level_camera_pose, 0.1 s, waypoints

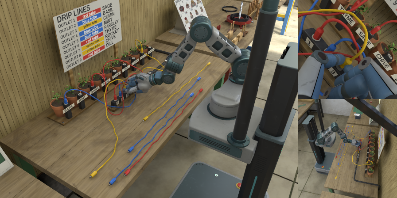R -130 846 1296, -86 45 24, 29 5 95, 4, tips 0 -20 158, -17 0 123, 0 3 149, 23 0 94. Base. Camera 916, -1 58 82, 100 1 0
R468711574414545524529505595004t500500500i500500500m500500500r500500500 B500500500

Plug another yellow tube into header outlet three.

R468712574414545524529505595001t500516492i493500491m500487491r501500505 B500500499
